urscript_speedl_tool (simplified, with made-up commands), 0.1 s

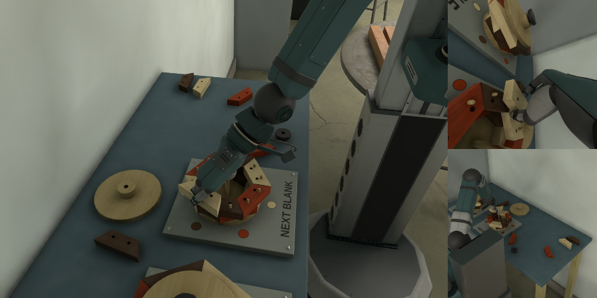R -46 531 457, -34 91 23, -65 -5 -76, 17, tips 14 25 124, 14 69 125, 7 46 62. Base. Camera 631, -1 66 75, 100 1 0

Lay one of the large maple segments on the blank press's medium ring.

speedl(in_tool([-0.007, 0.006, -0.011, 0.00, 0.00, 0.00]), a=5)
rq_move(251)
set_thumb([-0.027, -0.113, 0.048])
set_index([-0.020, 0.117, 0.050])
set_middle([0.000, 0.000, 0.000])
set_base([0.000, 0.000, 0.00])
